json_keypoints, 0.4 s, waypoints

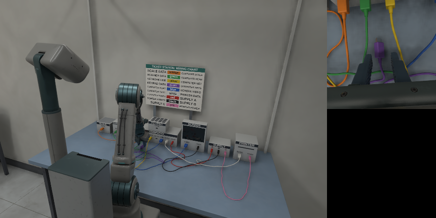R 546 143 44, 45 9 -89, 2 -100 -9, 31. Base. Camera -502 -355 701, 89 30 -33, 33 -94 3
{"arm": {"points": [492.5, 132.7, 151.0, 545.7, 168.7, 46.5, 546.6, 118.1, 41.8]}, "base": [0.0, 0.0, 0.000]}

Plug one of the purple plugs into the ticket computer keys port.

{"arm": {"points": [498.9, 111.9, 143.7, 549.5, 166.7, 46.4, 549.8, 117.8, 32.3]}}
